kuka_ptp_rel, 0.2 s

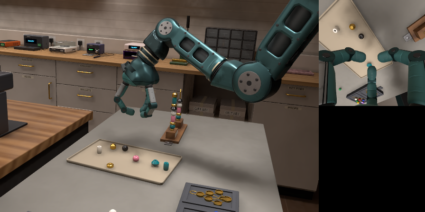R joints 32 20 97 26 -85 143, 485 -201 991, 0 0 -100, -99 -17 0, 26, tips 0 -21 137, 18 11 137, -18 10 137. Torso joints 811. Camera 377 664 1265, 6 -96 -27, -99 -8 6

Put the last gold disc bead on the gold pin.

PTP_REL {A1 -5.79, A2 -1.37, A3 -2.79, A4 -2.32, A5 5.29, A6 1.89}
GRIP(25.9)
